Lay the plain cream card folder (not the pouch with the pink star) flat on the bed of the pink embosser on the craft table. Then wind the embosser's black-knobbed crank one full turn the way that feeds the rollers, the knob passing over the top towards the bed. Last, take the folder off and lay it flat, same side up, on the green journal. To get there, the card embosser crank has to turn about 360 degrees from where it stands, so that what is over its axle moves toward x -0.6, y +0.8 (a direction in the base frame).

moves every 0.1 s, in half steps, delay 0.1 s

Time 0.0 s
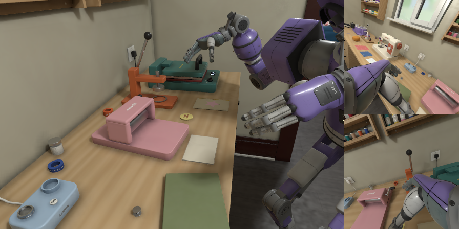C529 R524568488461565435416504555096t515488623i521606624m504606625r487607622e602600516 L547563362446560558572499569096t515512623i521394624m504394625r487393622e619579298

hold
R500496500 L500494500e497504505
R500482500e503482504 L500482500e491504514
R502466502e505466505 L500466502e488496521
R502454502e504456507 L502454500e488484523
R500446500e498448509 L502444500e486474521
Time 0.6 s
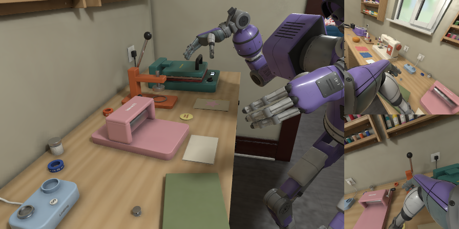C529 R524562488461565435416504555096t515488623i521606624m504606625r487607622e602596517 L547557362446560558573499569096t515512623i521394624m504394625r487393622e617579300

R500444500e494448509 L500444500e486470519
R500450500e495452507 L498450500e489470516
R500456500e499460504 L498458500e495472515
R498458498e496460503 L500458500e495474515
R498458498e496460503 L500458500e495474517
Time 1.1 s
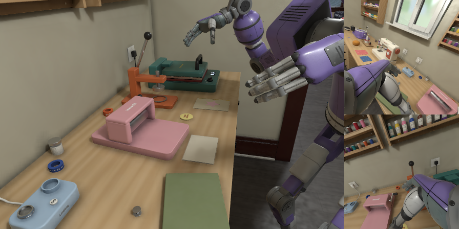C529 R524548488461565435416504555096t515488623i521606624m504606625r487607622e601580519 L547543362446560558573498569096t515512623i521394624m504394625r487393622e614570306

R498468500e502466500 L498468500e502482518
R500482500e504482497 Le502498518
hold
hold
R500500500 L500498500
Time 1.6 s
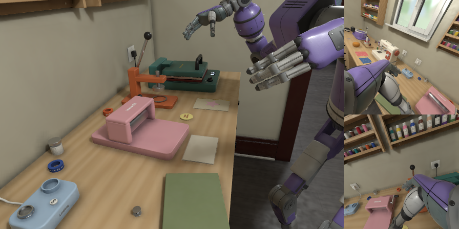C529 R524543488461566435416504555096t515488623i521606624m504606625r487607622e601575519 L547539362446561558572498569096t515512623i521394624m504394625r487393622e614568310

hold
hold
R493502497504500501500t500503501i500499501m500499500r500497500 L500504502498502500500
R484508493509500502500t500511503i500494502m500497501r500495500 L500512508494506501500
R469518488517502503500t500505501i500495501m500495500r500495500 L499528516488512502500
R453528481527502505500i500496501m500499500r500496500 L497544525482520502500
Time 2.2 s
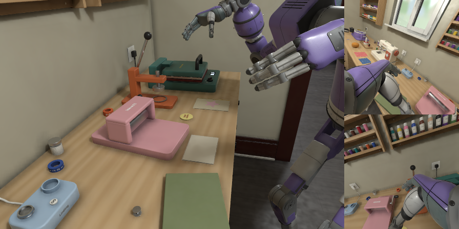C529 R522544487460567437416502555096t515491624i521604625m504605625r488604622e601575519 L547540363447561558574500568096t515512623i521394624m504394625r487393622e615569310

R442534475534502505500t500510502i500492502m500497500r500496500 L498552529478524502500
R435538472538502505500t500501500i500504499m500498500r500498500 L496560531476526503500
R433540473540504506500t500503499i500504498m500496499r500496500 L497562535474528503500
R433542473540504508500t500498499i500504498m500496500r500496500 L497562535474528503500
R435542470538504507500t500500499i500495499m500495500r500495500 L497560533475528505500
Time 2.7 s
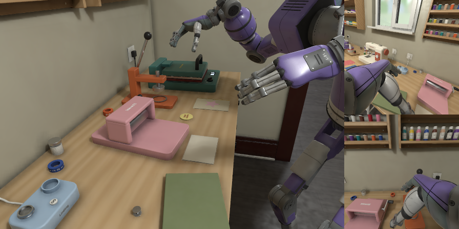C529 R507554482456581461418482554086t515499625i521598626m504600625r488599622e595568522 L547555371458572555586514548096t515512623i521394624m504394625r487393622e620576310

R433542471538504507500t500503499i500497499m500494500r500496500 L497562535475528505500
R433540473538502507500t500503500i500496500r500495500 L497560535476528503500
R433542473538502507500t500504500i500496500m500495500r500496500e431434500 L497560537476528503500
R433542471540504506500t500505500i500494500m500495500r500495500 L497562537474528503500
R435542470538504507500m500495500r500496500 L499562535476526503500
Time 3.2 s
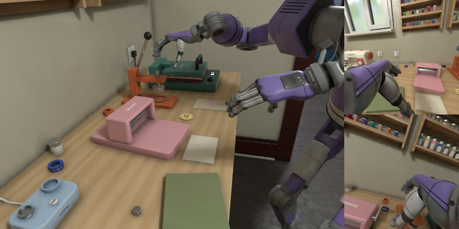C529 R489565476451587492421459545077t515501625i521593625m504593625r488591622e580555524 L546571380468583546595525520096t515512623i521394624m504394625r487393622e624580312

R436548476536502507500t500504500i500495500m500495500r500495500 L499562535476526503500
R439556482532502506500t500504500i500495500m500495500r500496500 L497562537474528503500
R447564490521502504500t500504500i500495500m500495500r500495500 L497562537474528503500
R453576499513500502500t500504500i500495500m500495500r500495500 L497562537474528503500
R467570507t500504500i500495500m500495500r500495500 L499560535476528503500e485502509
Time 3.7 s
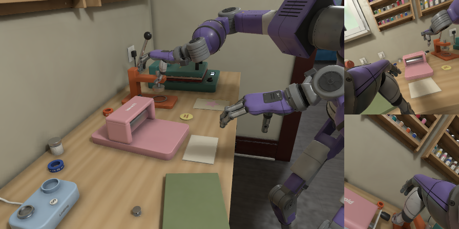C529 R471581471447582520424443532061t515509624i521584625m504584625r488584622e554532513 L546590390476592531595529486096t515512623i521394624m504394625r487393622e622583316

R479550508t500504500i500495500m500495500r500496500 L499560535476528505500e484500509
R489528504500500500500t500504500i500495500m500495500r500495500 L499560535476526505500e480502514
R496512501t500505500i500495500m500495500r500496500 L499558537476526503500
Ri500495500m500495500r500495500 L500546529480520502500
Rt500504500i500495500m500495500r500496500 L500532518488514502500
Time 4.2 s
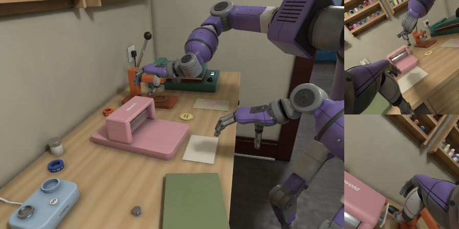C529 R467591473447582521424443531047t515515624i521577625m504577625r488577622e550531509 L546606399479597515587526457096t515512623i521394624m504394625r487393622e617584320

Rt500504500 L500518510494508501500
Rt500504500
Rt500505500i500497500m500498500
Rt501512498i500493499m500497499 L500500498500500500500
Rt500501500i500501500m500501500
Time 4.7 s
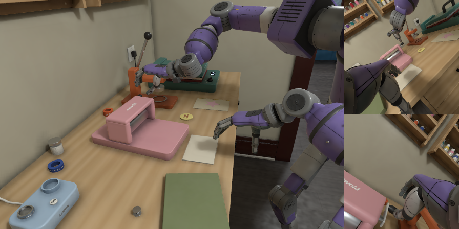C529 R467591473447582521424443531036t515521624i521571625m504572625r488573622e550531509 L546610401479597512584524452096t515512623i521394624m504394625r487393622e616584320

Rm500501500 L500504500
L502508502
L505508503
L507502503
L509494504
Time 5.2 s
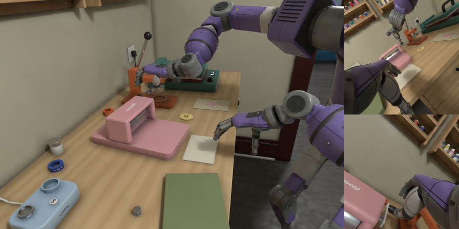C529 R467591473447582521424443531036t515521624i521573625m504572625r488573622e550531509 L546611401479597512584524452096t515512623i521394624m504394625r487393622e617585321

L509486504
L507486503
hold
hold
hold
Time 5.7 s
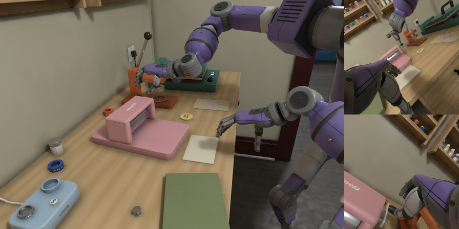C529 R467591473447582521424443531036t515521624i521573625m504572625r488573622e550531509 L548609401479597512584524452096t515512623i521394624m504394625r487393622e617585321

Lt507496501i500497499m500499500
Lt537474501i501491496m500491499r500496499
Lt558443487i503475486m500478495r499487495
Lt551417467i505469479m500461482r496472485
Lt512410453i505470475m500464479r495469480
Lt487436463m501480487
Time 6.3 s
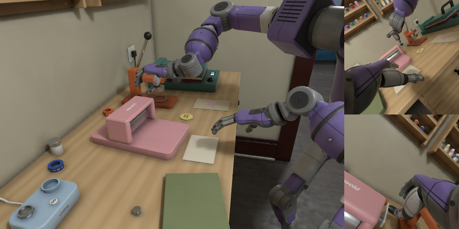C529 R467591473447582521424443531036t515521624i521573625m504572625r488573622e550531509 L548609401479597512584524452066t579447604i525367609m504363615r485373613e617585321

Li501494493m501491492r498488489
Lt488490495i500497496m500496496
Lt492495498
L498518500
L496546501
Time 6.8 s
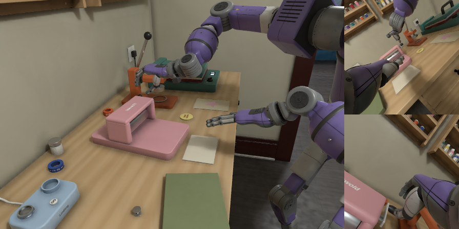C529 R467591473447582521424443531036t515521624i521573625m504572625r488573622e550531509 L548609401479597512584525452029t558398575i526359601m504347602r482355598e617585321

L496574501
L494592501e525526513
L496592501
L498574500
L500552500
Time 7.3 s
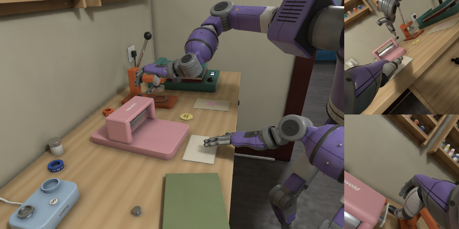C529 R467591473447582521424443531036t515521624i521573625m504572625r488573622e550531509 L547629402479597512584524452028t556396575i526359601m504347602r482355598e622591323

L500534502
L508518498
L521508494i501498497
L535506491i501499498m501501501
L545504489i502499498
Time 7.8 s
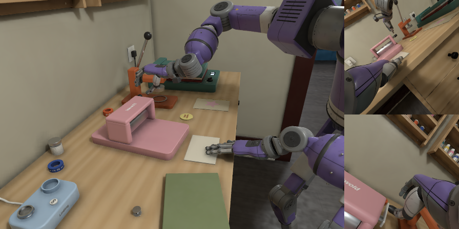C529 R467591473447582521424443531036t515521624i521573625m504572625r488573622e550531509 L549635401478597513584525452030t556396575i526357598m504346601r482355598e627594325

L548502486i502499497m501502502
L552504485i502499497
L548504486i501499497m500502503
L540502488i501499497r500499499
L525494493i501499496e511490485
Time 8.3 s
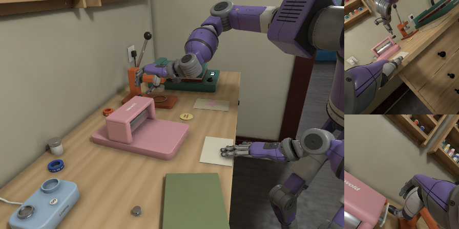C529 R467591473447582521424443531036t515521624i521573625m504572625r488573622e550531509 L562635398478597513584526452030t556396575i527357598m505345601r482355597e639594320

L511482496m500502502r500501500
L504460497i500499496m500501501r500501501
L500436500i499500500
L500418500i499502503
L500406500i499502504
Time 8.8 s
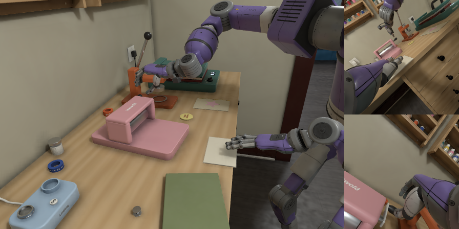C529 R467591473447582521424443531036t515521624i521573625m504572625r488573622e550531509 L564623397479597512584525452030t556396575i527356595m505347602r482355597e636590317

L500412500e459474488
L500426500i500500501e459474490
L500452500i500499499
Li500499499
hold
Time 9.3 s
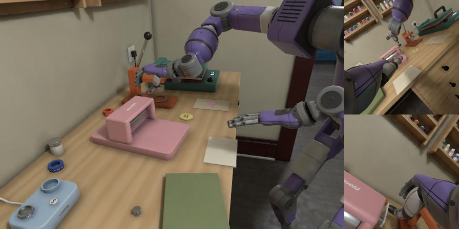C529 R467591473447582521424443531036t515521624i521573625m504572625r488573622e550531509 L564607397479597512584524452029t556396575i527357597m505347602r482355597e628585315

hold
L500500502
Lt504502501i500502503
L500500500t519521513i498510511m500507507r501503503
Lt520550531i496524521m499520516r502510510
Lt497578545i495533523m499535520r504523518
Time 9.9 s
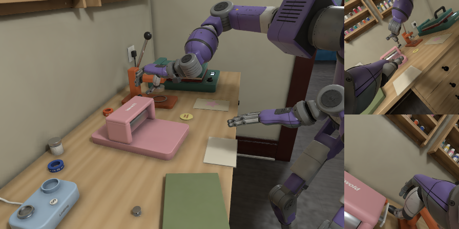C529 R467591473447582521424443531036t515521624i521573625m504572625r488573622e550531509 L564607397479597512584524452032t562400577i526359600m505348604r482355598e628586315

Lt454592538i496524515m500534515r504526518
Lt443572520i498516508m500524508r503520512
Lt459540504i499507503m500514502r502516507
Lt484518497m500507501r501511504
Lt494507498
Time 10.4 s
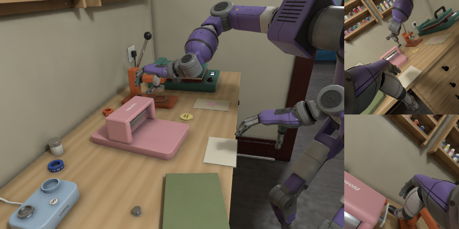C529 R467591473447582521424443531036t515521624i521573625m504572625r488573622e550531509 L564607397479597512584524452096t522508624i521393624m504391625r487388620e628585315

L496502503501500504500t493498500i500505501m500506500r500508501
L487504509506500511500t494496501r500506500
L479508516512500520500t497491501i500508501m500510500r500509500
L470512522516498527500i500506500m500506500r500504500
L466516525517498531500t500490500i500506500m500509500r500507500
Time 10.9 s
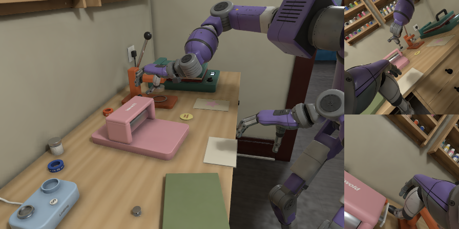C529 R467591473447582521424443531036t515521624i521573625m504572625r488573622e550531509 L561608399472594517582533453092t515507624i521400625m504399625r488399622e631588316

L464516526519500533500t500497500i500505500r500504500
L470516522516500529500t500496500i500506500m500505500r500504500
L477516517513500524500t500499500i500501500m500501500r500505500
L484514511510500518500t500490500i500505500m500502500r500507500
L491514506507500513500t500499500i500502500r500501500
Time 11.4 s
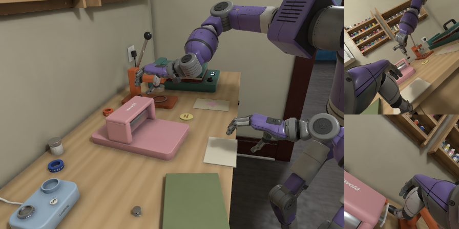C529 R467591473447582521424443531036t515521624i521573625m504572625r488573622e550531509 L551612406447579530569561461075t515498625i521408625m504408625r488407622e642598325

L496514503506498509500t500496500i500506500m500505500r500503500
L498514500505498507500i500502500m500501500r500504500
L498514500504500507500t500486499i500508500m500504500r500506500
L496512501504500507500t500500499i500502500m500502500r500501500
L496514501504500507500t500498500i500503500m500505500r500503500
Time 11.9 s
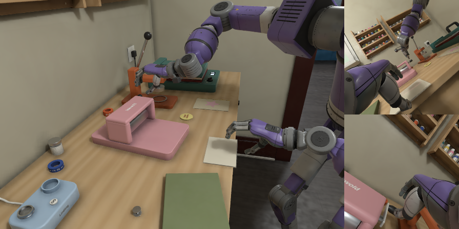C529 R467591473447582521424443531036t515521624i521573625m504572625r488573622e550531509 L550615407441574533564567464063t515491625i521414625m504411625r488413622e647601329

L498514500504500507500m500504500
L498514500503500505500t500498500i500502500m500504500r500504500
L498514500503500505500t500495500i500503500m500501500
L496514501504500507500t500499500i500502500m500501500
L498514500505500507500t500496500i500503500m500502500r500502500
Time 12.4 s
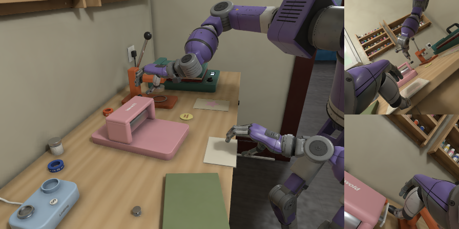C529 R467591473447582521424443531036t515521624i521573625m504572625r488573622e550531509 L549618407437569535560572466055t515488624i521418625m504417625r488417622e651604333

L498514500504500507500t500488499i500507500m500505500r500503500
L498514500504500507500t500498500i500502500m500504500
L496514501504500507500t500494500i500504500r500504500
L496514501503500505500t500504500i500499500m500502500
L496514503503500505500t500501500m499500500r500503500
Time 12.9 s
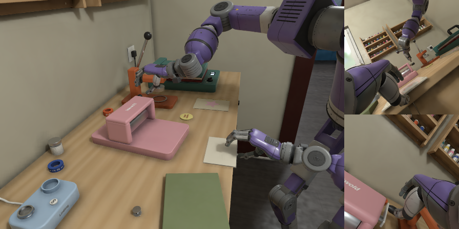C529 R467591473447582521424443531036t515521624i521573625m504572625r488573622e550531509 L548622407432563538555578469044t515481624i521423625m504421625r488421622e655607340

L498514500504498507500t500497500i500502500m500502500
L498516500504500507500t500499500i500502500r500502500
L498514500505500507500t500497500r500502500
L496514501505500505500t500491498i500505499m500503499
L498518500503500505500t500501500i501500500m500499500
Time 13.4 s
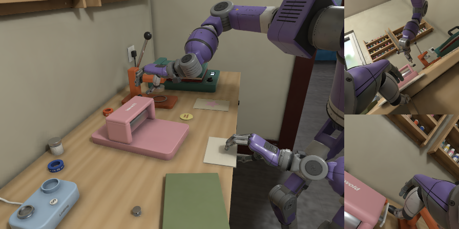C529 R467591473447582521424443531036t515521624i521573625m504572625r488573622e550531509 L547626408428557541550582472040t515480624i520425625m504423625r488424622e659609348

L498520500t500496500i500503500m500502500
L500518500t500505501i500499501
L504514499
L512510498
L520506496m500502500
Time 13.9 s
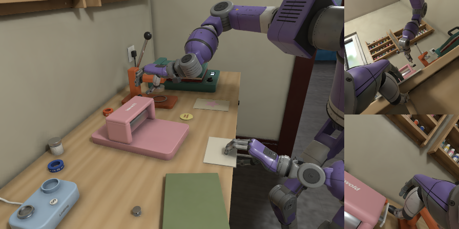C529 R467591473447582521424443531036t515521624i521573625m504572625r488573622e550531509 L548629408427554541547584473040t515479624i521424626m504424625r488425622e660610351

L524504495
L519504494i501504499m500504500
hold
Li501505499m500505499
Li500505499
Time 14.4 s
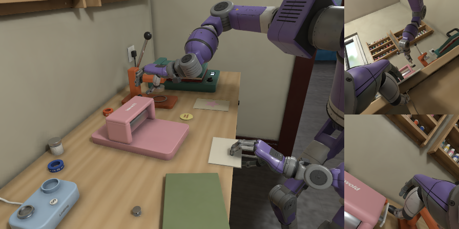C529 R467591473447582521424443531036t515521624i521573625m504572625r488573622e550531509 L551629407427554541547584473041t515480624i522424626m504424626r488425622e663610351

Li500505499m500506499
L498500500i499506499
L493490504496498493500m500506499
L487482507494498489500
L484478509494498489500m500503499
L487480507496498493500i500498501m500499500
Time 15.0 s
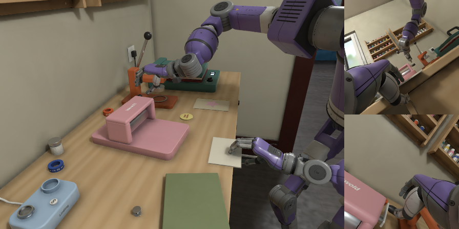C529 R467591473447582521424443531036t515521624i521573625m504572625r488573622e550531509 L550627408429559539552581471035t515480624i521430625m504430625r488425622e660609347

L495488503i500497501m500497501
Li500497501
Lm500498500
Lt500495500i500506500m500505500r500506500
hold
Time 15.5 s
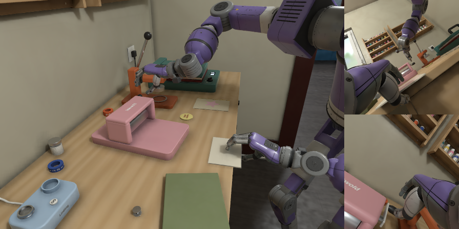C529 R467591473447582521424443531036t515521624i521573625m504572625r488573622e550531509 L548625408431561538554579471038t515480624i521427626m504427625r488425622e658609345

Lt500495500i500506500r500506500
Lt500496500i500506500m500505500r500506500
Lt500496500i500506500m500505500r500506500
Lt500496500i500506500m500505500r500506500
Lt500496500i500506500m500506500r500506500
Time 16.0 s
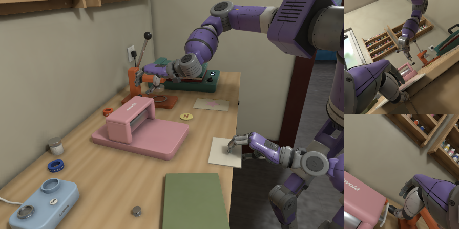C529 R467591473447582521424443531036t515521624i521573625m504572625r488573622e550531509 L548625408431561538554579471020t515472624i521438626m504436626r488436622e658609345

Lt500495500i500506500m500505500r500506500
Li500506500m500506500r500506500
Lt499495500i500507500m500506500r500506499
Lt499500500i500502500m500506500r500506499
Lt500496499i500504498m500502499r500507500
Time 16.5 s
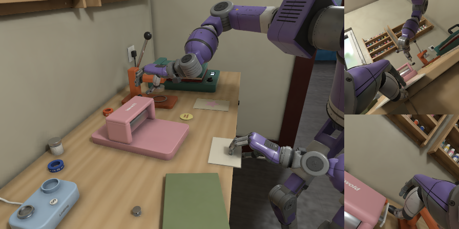C529 R467591473447582521424443531036t515521624i521573625m504572625r488573622e550531509 L548625408430561538554579471011t515469625i521444627m504443626r488444622e658609345

Lt501487496i500508497m500503498
Lt502479493i499512495m500505497
L500500500500500498500t502476491i499512495m500505497r500505498
L498496500t502477492i499513495m500506497r501506497
L500486500500502500500t502479493r501507497
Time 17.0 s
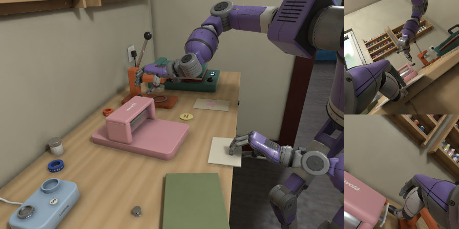C529 R467591473447582521424443531036t515521624i521573625m504572625r488573622e550531509 L548624408430560538553580471006t515466624i521446626m504444625r487447623e658609346

L502470498503502504500t502481494m501506497r501507497
L504452497505502507500t502483494i499515494
L505434497509502513500i498516493m501505498r501506497
L502426498509504516500
L490428500510506518500
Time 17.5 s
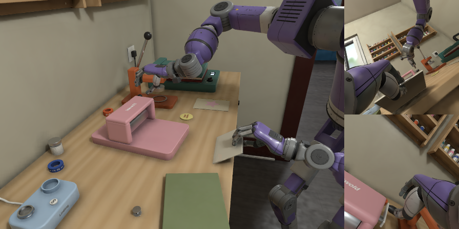C529 R467591473447582521424443531036t515521624i521573625m504572625r488573622e550531509 L549610408426552543545586474000t516461623i519446626m505448624r488452620e658608343

L471442506509506516500
L445458513509508513500t500486495i502516494m500502500r500501500
L424472519508508511500
L411486524506508509500
L403494526503510505500r501504498
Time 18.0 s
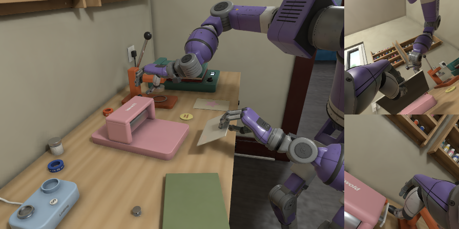C529 R467591473447582521424443531036t515521624i521573625m504572625r488573622e550531509 L533599412424539551533592478000t517462623i524448626m505448625r487451622e641608345

L403500526503510504500e400484530
L407506525502508502500e410482539
L413508524500506500500
L424508519498506500500
L447506513
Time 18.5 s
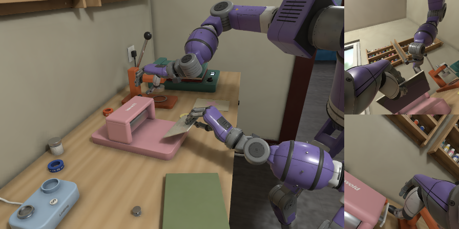C529 R467591473447582521424443531036t515521624i521573625m504572625r488573622e550531509 L510600419427537558529593477000t517462623i524448626m505449625r488451622e617603354

L471504508t498484494r501506497
L489502504
hold
hold
hold
Rt500504500i500495500m500496500r500496500 L500512500496500493500
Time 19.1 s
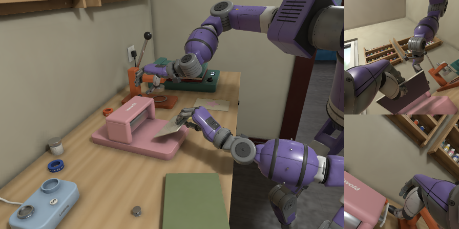C529 R467591473447582521424443531036t515521624i521573625m504572625r488573622e550531509 L506601420427537558529593476000t517462623i524448626m505449625r488451621e613601356

Rt500509498i500495499m500498499 L498526500491498485500
Rt500502500i500498500m500499500r500498500 L496540503484496479500
Rt500505499i500497500m500499500r500499500 L495552505481494475500
Rt501514496i500492498m500496499r500499500 L496550503484496479500
Rt500499500i501500500m500501500 L498546500489498484500
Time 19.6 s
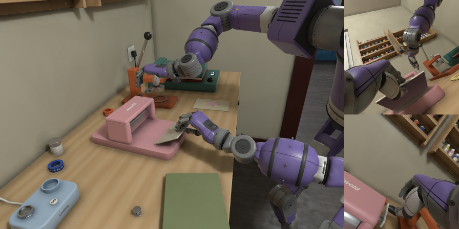C529 R467591473447582521424443531028t515526624i521569625m504570625r488570622e550531509 L505609421432553551542585468000t517463624i524449626m505449624r488452621e611599352

Rt501507499i500496499m500498500 L498534498492498489500t498481493m500500499
Rt499491502i500505501m500501501 L498526500495498493500t499484495i497510496r501504498
Rt500494502m500499501 Lt500493498i499503499m500501500r500502499
L500514500499500494500t501497499i500499500m500501500r500501500
Rt500497501 Lt501497499m500500501r500500499
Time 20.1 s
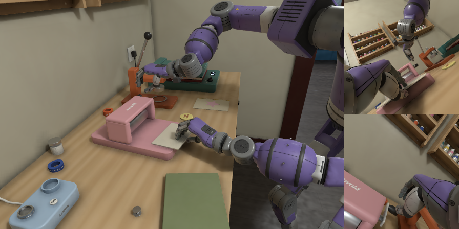C529 R467591473447582521424443531024t515528624i521567625m504569625r488569622e550531509 L505616420435560547548580464006t516469625i523449626m504447624r488451621e610597351

Lt501497499i501498500m500499500r500499500
Lt500497499i501498500m500498500r500498499
L498504500t500501499i500492500m500493500r500492501
Lt499505499i499485500m500488500r500486500
Lt498506499i499483499m500488500r501489500
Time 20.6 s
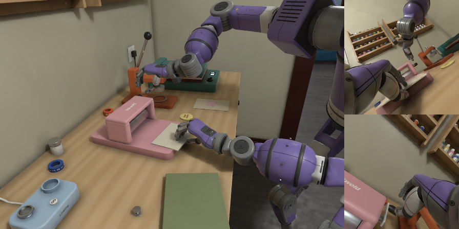C529 R467591473447582521424443531028t515525625i521568625m504568625r488569622e550531509 L505617420436562546550579464013t517471625i524443626m504442625r488445621e609597350

Lt499502500i497491499m500493500r500491500
L504498499t499498500i498499500m500499501
L522498487i498503500
L542500477
L554498473t500499500i500502500
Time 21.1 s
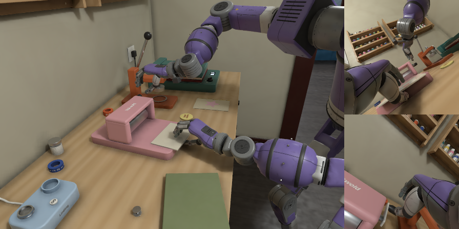C529 R467591473447582521424443531028t515525625i521568625m504568625r488569622e550531509 L508617419437562546550579464024t515473624i521433625m504434626r488434622e613598346

L551498478500500500500t500497500m500503499r500503500
L535502489497492495500t500495500i500504500m500504499r500504500
L515504501494484489500t500498500i500502500m500501500
L501502506493480487500t500495499i500503500m500502500
L499502506493480487500t500499500
